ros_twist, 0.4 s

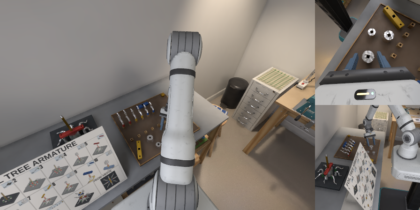R 370 -226 59, -31 44 -84, 81 58 0, 57. Base. Camera -10 104 781, 57 -39 -72, -57 -82 0

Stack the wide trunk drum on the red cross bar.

twist: {linear: {x: 0.004, y: -0.002, z: -0.056}, angular: {x: 0.00, y: 0.00, z: 0.00}}
gripper: {position: 0.057}
cmd_vel: {linear: {x: 0.000, y: 0.000}, angular: {z: 0.000}}
